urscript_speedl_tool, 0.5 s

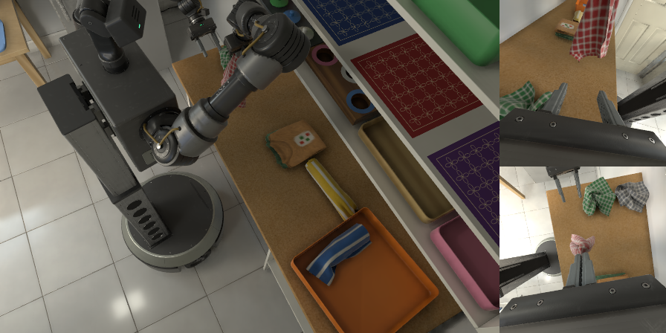R -13 981 917, -12 94 32, 87 -5 49, 2. L -126 1185 1112, 45 53 -72, -85 0 -53, 56. Base. Camera 2175, 2 90 44, 100 -2 0

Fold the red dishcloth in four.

speedl(in_tool([0.000, 0.000, 0.000, 0.00, 0.00, 0.00]), a=5) # right
rq_move(255) # right
speedl(in_tool([0.000, 0.000, 0.000, 0.00, 0.00, 0.00]), a=5) # left
rq_move(124) # left
set_base([0.000, 0.000, 0.000])
